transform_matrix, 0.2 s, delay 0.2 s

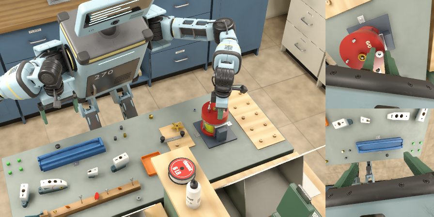R 374 -333 289, 0 -1 -100, -1 -100 1, 110. L 568 273 137, -1 0 -100, 79 -62 -1, 23. Base. Camera 1527 -538 1424, -61 34 -71, 50 86 -2
right matrix: 1.000 -0.008 0.000 0.374 -0.008 -1.000 -0.014 -0.333 0.000 0.014 -1.000 0.289; gripper: 0.110
left matrix: 0.619 0.786 -0.005 0.568 0.786 -0.619 0.002 0.273 -0.002 -0.005 -1.000 0.137; gripper: 0.023
base: 0.000 0.000 0.000

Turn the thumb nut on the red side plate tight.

right matrix: 1.000 -0.008 0.000 0.374 -0.008 -1.000 -0.014 -0.332 0.000 0.014 -1.000 0.288
left matrix: -0.263 0.965 -0.001 0.568 0.965 0.263 0.001 0.273 0.001 0.000 -1.000 0.137
